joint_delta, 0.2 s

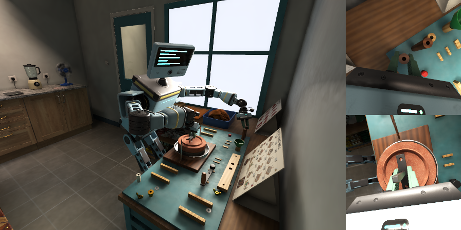R joints 123 45 -98 123 -82 58 -14, 414 -76 151, 0 47 -88, 100 0 0, 22. L joints 119 47 -105 59 -62 54 -42, 690 368 103, 35 -36 -87, -71 -71 1, 23. Torso joints 392. Base. Camera 800 -944 651, -49 79 -35, 85 53 1

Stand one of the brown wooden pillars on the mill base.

R488501489499482488498479 L502501500502499501501477 T499 B500500500
